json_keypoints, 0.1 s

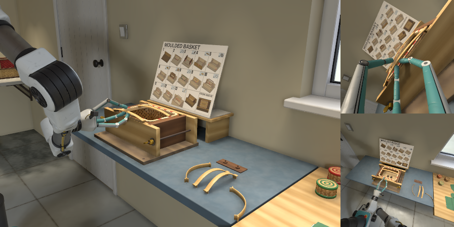R 499 -285 140, 99 -11 0, 0 -5 -100, 17, tips 0 -19 199, 12 6 198, -11 4 197. Base. Camera -231 -1215 483, 70 65 -28, 68 -73 0
{"arm": {"points": [379.6, -272.6, 140.2, 499.0, -284.4, 158.9, 498.8, -286.3, 121.7], "thumb": [0.0, -19.5, 199.0], "index": [12.1, 6.0, 198.5], "middle": [-11.1, 4.4, 197.4]}, "base": [0.0, 0.0, 0.000]}

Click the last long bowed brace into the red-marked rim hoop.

{"arm": {"points": [380.2, -272.7, 139.0, 499.7, -284.1, 166.5, 499.4, -286.9, 111.5], "thumb": [0.0, -19.9, 199.1], "index": [22.2, 13.0, 199.5], "middle": [-23.2, 14.4, 200.4]}, "base": [0.2, -0.2, 0.000]}
